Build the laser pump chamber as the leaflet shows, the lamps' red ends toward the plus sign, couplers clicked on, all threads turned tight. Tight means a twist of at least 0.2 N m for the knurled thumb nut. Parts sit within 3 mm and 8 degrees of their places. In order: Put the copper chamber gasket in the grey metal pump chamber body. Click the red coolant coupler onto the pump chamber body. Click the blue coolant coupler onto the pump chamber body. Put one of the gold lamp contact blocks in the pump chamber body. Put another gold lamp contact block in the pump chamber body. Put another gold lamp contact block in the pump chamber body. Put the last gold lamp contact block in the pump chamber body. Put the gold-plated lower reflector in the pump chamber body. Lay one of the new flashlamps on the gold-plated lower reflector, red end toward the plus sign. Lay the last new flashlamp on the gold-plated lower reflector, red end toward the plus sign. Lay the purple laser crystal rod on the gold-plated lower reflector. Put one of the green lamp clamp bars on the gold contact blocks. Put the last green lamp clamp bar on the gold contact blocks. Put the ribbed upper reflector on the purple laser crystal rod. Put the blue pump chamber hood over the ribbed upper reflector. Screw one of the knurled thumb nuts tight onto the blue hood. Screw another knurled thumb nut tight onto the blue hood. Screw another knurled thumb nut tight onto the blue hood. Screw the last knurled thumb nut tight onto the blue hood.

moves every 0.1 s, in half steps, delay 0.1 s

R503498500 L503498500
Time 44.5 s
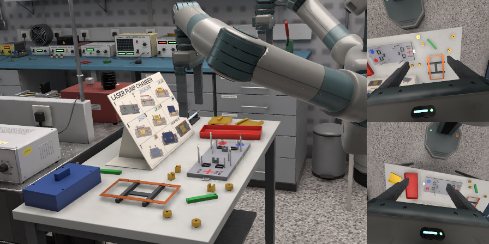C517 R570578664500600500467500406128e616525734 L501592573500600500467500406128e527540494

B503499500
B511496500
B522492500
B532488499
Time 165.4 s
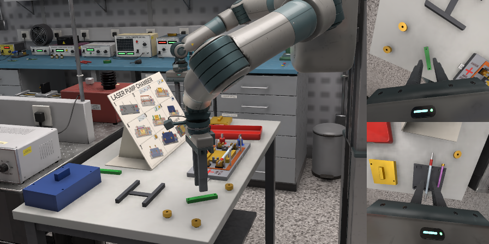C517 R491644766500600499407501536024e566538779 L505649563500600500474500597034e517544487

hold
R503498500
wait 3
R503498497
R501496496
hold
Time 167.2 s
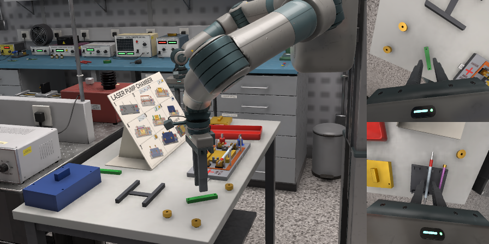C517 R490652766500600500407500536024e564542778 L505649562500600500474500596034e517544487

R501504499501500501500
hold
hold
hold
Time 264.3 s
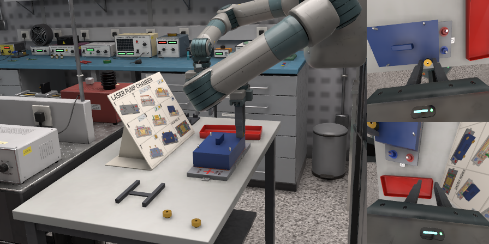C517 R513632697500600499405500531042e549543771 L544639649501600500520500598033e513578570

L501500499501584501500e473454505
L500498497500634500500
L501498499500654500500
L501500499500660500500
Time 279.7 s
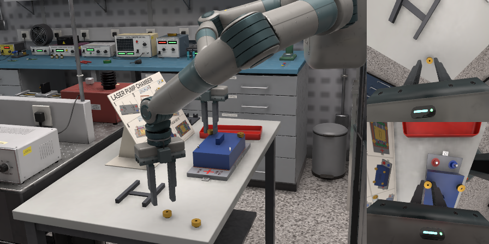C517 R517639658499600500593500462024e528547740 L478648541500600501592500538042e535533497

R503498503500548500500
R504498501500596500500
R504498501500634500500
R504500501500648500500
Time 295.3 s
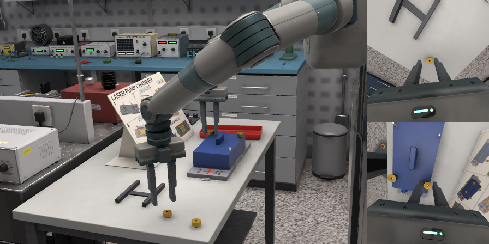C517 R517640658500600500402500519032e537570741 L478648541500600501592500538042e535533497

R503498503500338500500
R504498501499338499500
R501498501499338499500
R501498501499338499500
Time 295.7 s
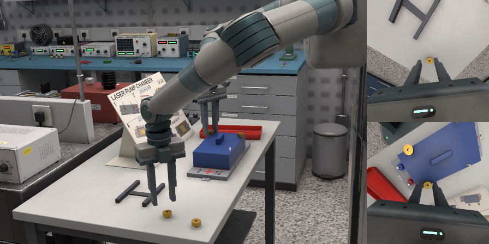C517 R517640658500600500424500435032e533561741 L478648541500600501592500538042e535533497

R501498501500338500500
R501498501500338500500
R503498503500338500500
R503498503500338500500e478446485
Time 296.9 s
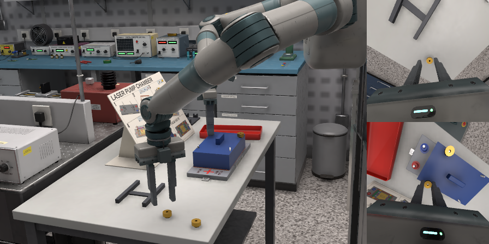C517 R517639659500600500492500400023e529552740 L478648541500600501592500538042e535533497

R503500500500664500500
R503500500499664501500
R504500498499664501500
R503500497499664501500
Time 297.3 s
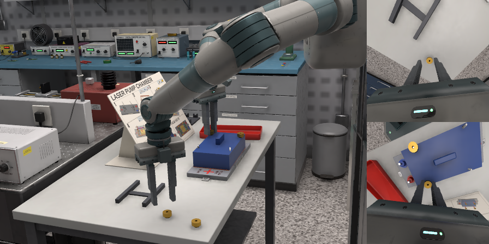C517 R517639659500600500417500444023e533560741 L478648541500600501592500538042e535533496

R503500497499664501500
R503500497499664501500
R501500499499664501500
R500500497500664503500
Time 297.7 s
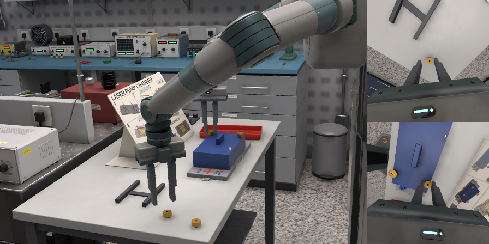C517 R518640659500600500404500529023e537569741 L478648541500600501592500538042e535533497

R500500497500664503500
R500500497500664503500
R500500497500664503500
R499500499500664503500e533558479
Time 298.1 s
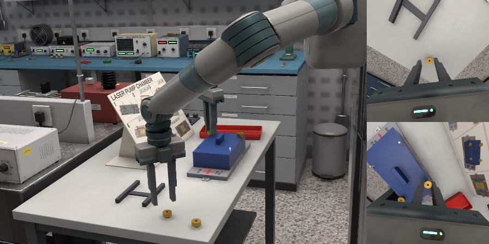C517 R518640659500600500463500593023e542579740 L478648541500600501592500538042e535533497

R499500499500664503500
R500500500501664501500
R500500500500664500500
R500500500500666500500
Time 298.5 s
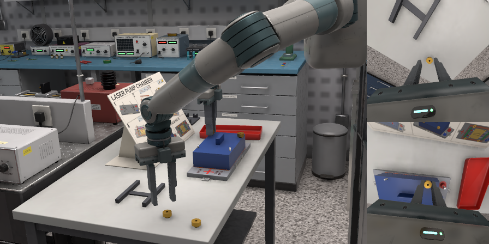C517 R518640658500600500549500587023e547588736 L478648541500600501592500538042e535533497

R500500500500658500500
R500500500500616500500
hold
R501500501
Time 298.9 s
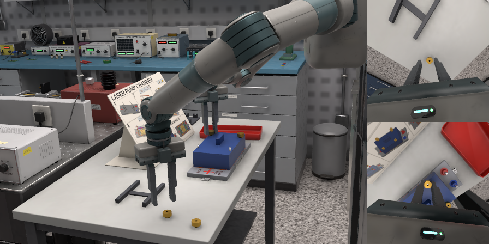C517 R517640658500600500596500528023e554598731 L478648541500600501592500538042e535533497

hold
hold
hold
R501498501500456503510e470460526
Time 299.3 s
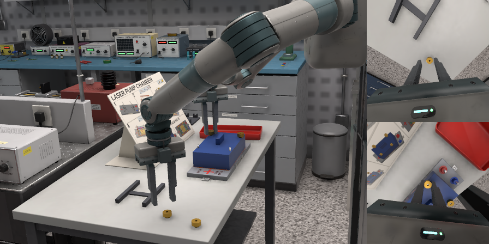C517 R517640658500600500598500522023e555599730 L478648541500600501592500538042e535533497

R501498501500410503500
R500496503501372501500
R502498504500356500500
R503496503500348500500
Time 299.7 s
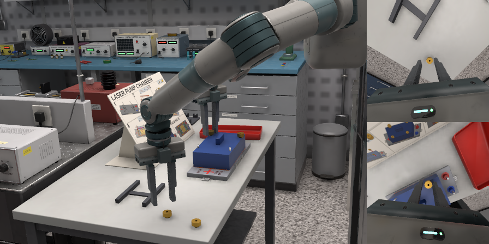C517 R517640658499600501577500564033e550593734 L478648541500600501592500538042e535533497

R503498503499346499500
R503498503500344497500
R503498503501344499500
R503498503501344499500
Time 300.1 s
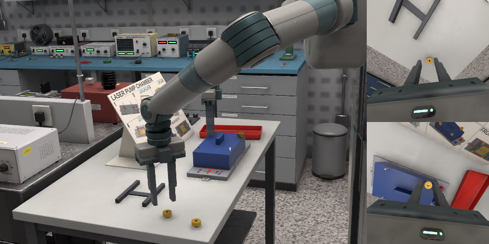C517 R517640658499600500503500600033e544582738 L478648541500600501592500538042e535533497

R503498503500344500500
R503498503499344499500
R503498503499344499500
R501498501499344499500
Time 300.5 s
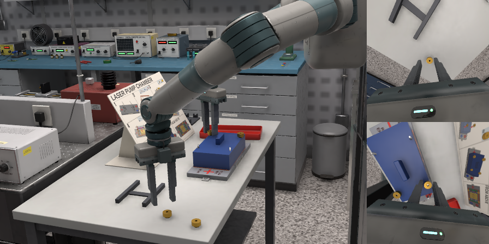C517 R517640658499600500426499568033e539573741 L478648541500600501592500538042e535533497

R503498500500344500500
R501498501500344500500
R503498500501344499500e472440495
R501498501501344499500
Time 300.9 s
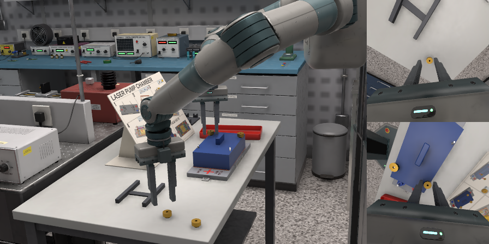C517 R517640658499600500401499488033e535564741 L478648541500600501592500538042e535533497

R501496501501344499500
R503498503501344499500
R503498503500344500500
R503498503500344500500
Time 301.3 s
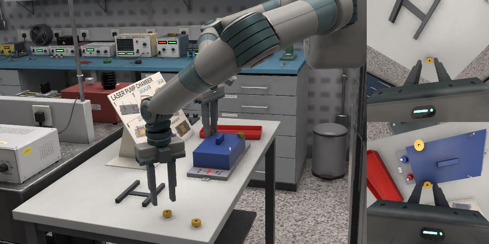C517 R517640658499600500444500417033e531555740 L478648540500600501592500538042e535533497

R503498503500344500500
R501498501501344499500
R501498501501354499500
R503498500501432499500e496492496
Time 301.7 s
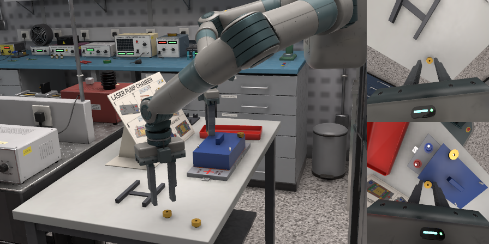C517 R517640658499600500526500403033e528548739 L478648541500600501592500538042e535533497

R501498501500526500483
R503498503499604501500
R504500501499642501500
R504500501499658501500
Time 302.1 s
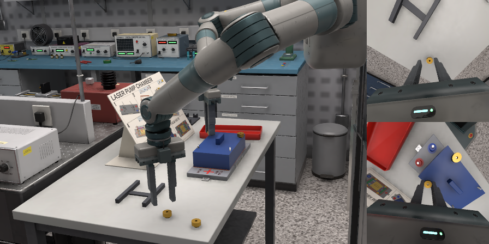C517 R517639658499600500517500401024e528548739 L478648541500600501592500538042e535533497

R506500500499662501500
R504500498499664501490
R504500498497662500500
R504500498497662500500
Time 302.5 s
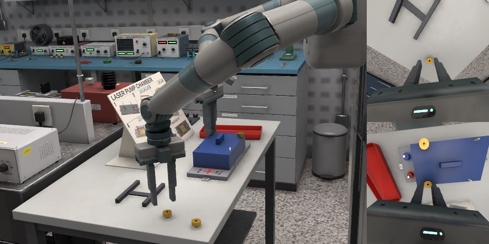C517 R517639659499600501435500424024e531557741 L478648541500600501592500538042e535533497

R503500497497664500500
R503500497496664502500
R503500497497664503500
R501500499499664501500
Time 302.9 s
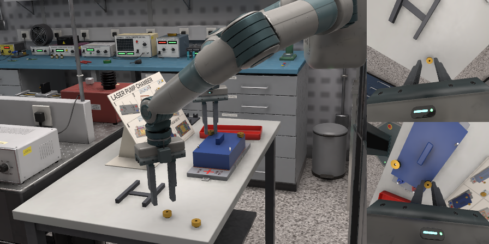C517 R517639659500600501400500503023e535566741 L478648541500600501592500538042e535533497

R501500499499664501500
R501500499499664501500
R501500499500664503500
R501500499500662503500
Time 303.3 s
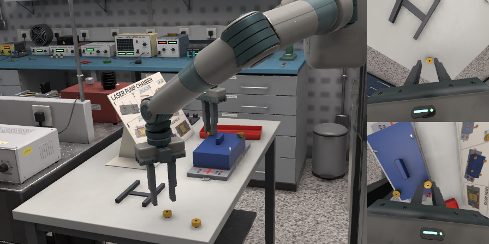C517 R518640659500600500440500580023e540575740 L478648541500600501592500538042e535533497

R500500500500662503500
R500500500500664503500
R500500500500662503500e533558477
R500500500500642503500e517528488
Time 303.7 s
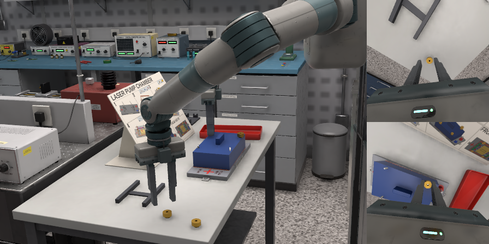C517 R518640659500600500524500597023e545585738 L478648541500600501592500538042e535533497

R500500500500618503500e496494502
R500500500500588503500e482472510
R500500500500566500500e479468510
R501500501500544500500
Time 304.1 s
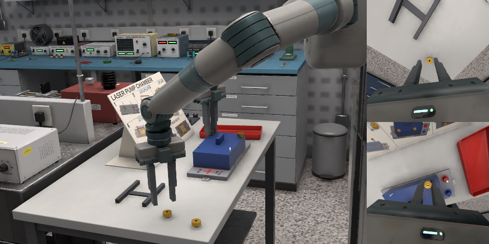C517 R517640658499600500576500565023e546587737 L478648541500600501592500538042e535533497

hold
hold
hold
hold
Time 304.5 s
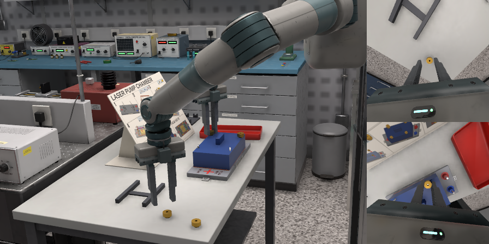C517 R517640658500600500584500555023e545584738 L478648541500600501592500538042e535533497

hold
R501500501500504500510 L507506498500498500500
L513516495
L514526494499496499500
L514530494
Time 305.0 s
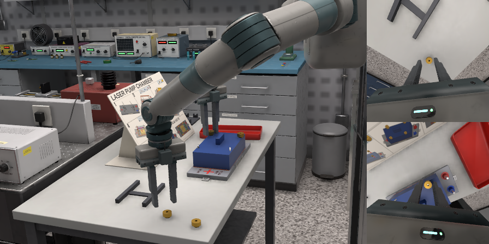C517 R517640658500600500585500553033e545584738 L479650540500600501592500539042e535534496

R501498501499502501500 L510532498
L506532500
L504528501
L501522501
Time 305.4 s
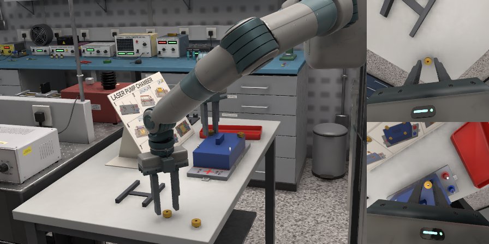C517 R517640658499600500585500553033e545585738 L480655539501600500592499540042e534536497

hold
hold
hold
hold
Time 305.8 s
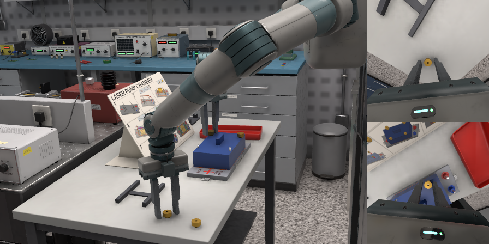C517 R517640658499600500585501553033e545585738 L480658539501600500592499540042e534538498

L503498503499500501473
hold
hold
hold
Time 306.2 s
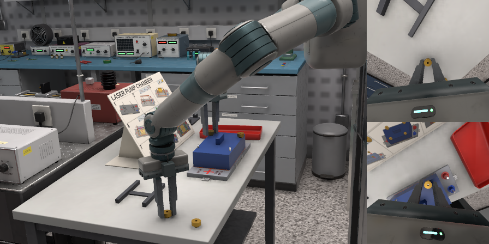C517 R517640658499600500585501553033e545585738 L480658539500600500592500540025e534538498

R503496500e492490500 L501496501
R503482500e482472505 L503484503500498500500
R503468503e472454509 L504470504500496500500
R509460508e476454513 L507458515500488500500
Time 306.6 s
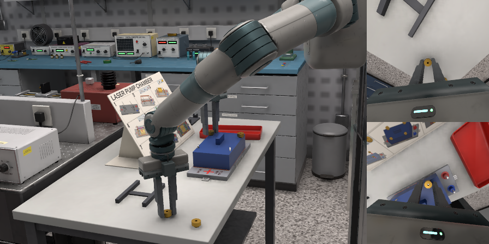C517 R517639658499600500585501552033e544583738 L480657540500600500591500541025e534538498

R519460515e488468516 L512454528500478500500
R538464530 L517454552500464500500
R559468545 L523456572500448500500
R582474562e523468569 L529460594500432500500e474490525
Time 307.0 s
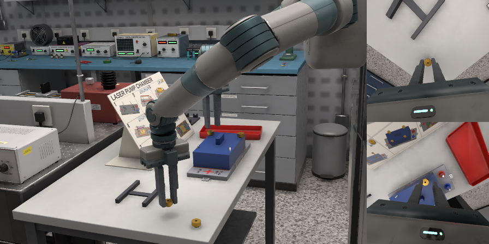C517 R520633661499600500585501553033e542578741 L482650544500600500585500552025e535535497

R597478573501502499500e532466580 L534464610500420500500e465494533
R594484576e540470580 L537466621500412500500e457500539
R584494569500500497500e547486572 L538470625500406500500e454506548
R562506554 L540470626501404501500e452510554
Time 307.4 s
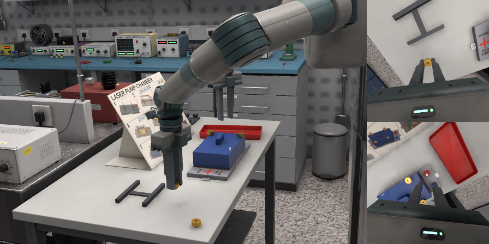C517 R534629672499600500585501552033e547574753 L486645561500600500555500583025e530534501

R542514537 L540470626501404501500e450512558
R525512521 L538468628501404501500e446514568
L538470628501404499500e447516571
L540470629501404499500e445516578
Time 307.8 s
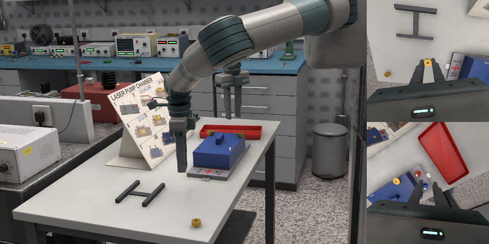C517 R541631678500600500585500552033e553573761 L492640582499600500506500600025e523535509

L540470629500404500500e445518583
L540470629500404500500e447522590
L538470628501404501500e450524596
L538472622501410501500e454522594
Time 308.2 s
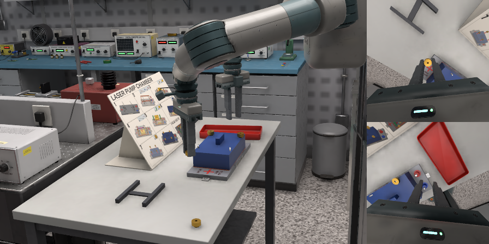C517 R541631678500600500585500552033e554574761 L498636602500600499455500589025e514538522

L537474612501416501500e460520592
L532480597501428499500
L526488580501440499500
L520496558501454499500
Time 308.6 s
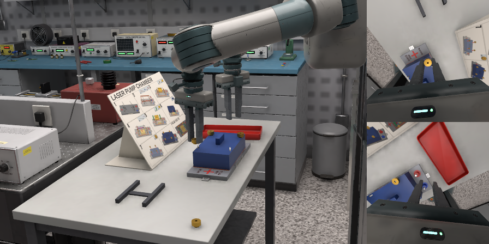C517 R541631678500600500585500552033e554574761 L503632620500600500421500561025e507541537

L514504541501468501500
hold
hold
hold
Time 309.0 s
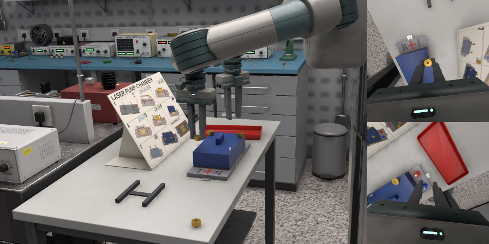C517 R541631678500600500585500552033e553574761 L505633626499600500411499546025e505544544

hold
L503498500
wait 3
R501500499
R500500497 L503498497
hold
hold
